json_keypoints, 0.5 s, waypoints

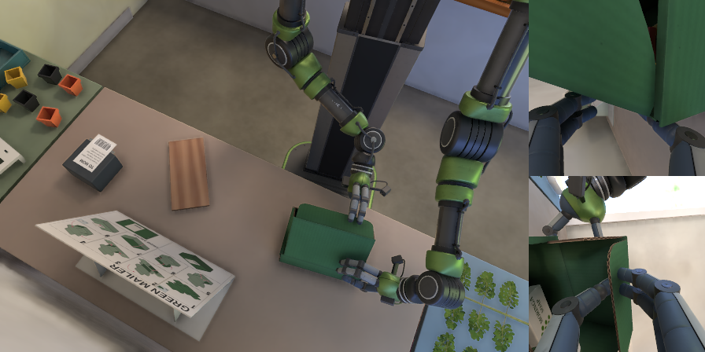R 447 58 1029, 98 4 22, -22 -1 98, 0, tips 0 -7 144, 12 8 146, -12 9 146. L 569 75 958, -10 -92 -38, 14 36 -92, 49, tips 0 34 145, 12 -33 146, -12 -33 146. Base. Camera 820 -75 1936, -42 -13 -90, -30 95 1
{"right": {"points": [329.8, 53.1, 1003.1, 449.0, 58.0, 1019.5, 444.6, 57.8, 1039.1], "thumb": [0.0, -6.7, 144.0], "index": [11.5, 8.2, 145.6], "middle": [-11.5, 8.6, 145.9]}, "left": {"points": [580.9, 185.7, 1003.5, 573.8, 87.9, 926.1, 564.3, 62.7, 989.8], "thumb": [0.0, 33.6, 145.1], "index": [11.5, -32.8, 146.2], "middle": [-11.5, -32.7, 146.4]}, "base": [0.0, 0.0, 0.000]}

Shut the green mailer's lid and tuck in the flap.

{"right": {"points": [332.5, 53.1, 999.4, 451.9, 58.1, 1014.2, 447.8, 57.9, 1033.7], "thumb": [0.0, 20.0, 125.9], "index": [11.5, -12.3, 135.6], "middle": [-11.5, -13.0, 135.4]}, "left": {"points": [576.3, 185.5, 1003.6, 572.7, 87.3, 926.8, 561.1, 62.6, 988.6], "thumb": [0.0, 31.7, 146.2], "index": [11.5, -33.4, 146.1], "middle": [-11.5, -32.7, 146.2]}, "base": [0.0, 0.1, 0.000]}
